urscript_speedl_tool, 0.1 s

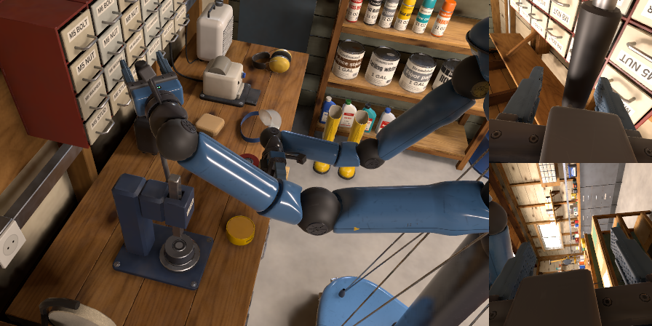R 157 879 751, 3 3 -100, -10 99 2, 94. L -178 477 742, -42 -11 90, -91 8 -41, 65. Camera 1084, 5 71 70, 100 -7 0

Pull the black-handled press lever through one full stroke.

speedl(in_tool([0.000, 0.000, 0.000, 0.00, 0.00, 0.00]), a=5) # right
rq_move(0) # right
speedl(in_tool([-0.001, -0.003, -0.178, 0.00, 0.00, 0.00]), a=5) # left
rq_move(9) # left
